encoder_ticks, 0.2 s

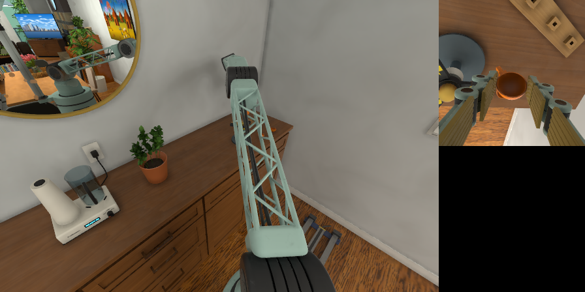R joints 42 70 29 -21 82 138, 761 -820 192, -26 -25 -93, 9 -97 24, 48. Torso joints 250. Camera 42 149 778, 56 -56 -61, -70 -71 0
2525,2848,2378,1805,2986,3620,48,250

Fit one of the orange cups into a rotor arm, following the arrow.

2497,2852,2392,1704,3024,3722,39,250
